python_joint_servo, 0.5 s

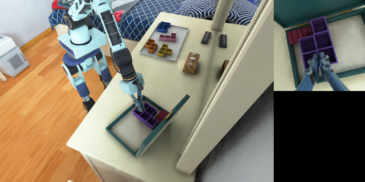R joints -1 46 -20 77 31 41 -33, 718 -107 74, 37 2 -93, 4 -100 -1, 3. Torso joints 433. Base. Camera 1042 -460 765, -46 46 -76, 71 70 -1
arm.servo_j([-0.023, 0.810, -0.354, 1.336, 0.540, 0.714, -0.575])
arm.gripper.move(0.003)
torso.move(0.433)
base.move(0.000, 0.000, 0.000)

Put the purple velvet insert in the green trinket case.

arm.servo_j([-0.019, 0.823, -0.342, 1.345, 0.543, 0.688, -0.579])
arm.gripper.move(0.000)
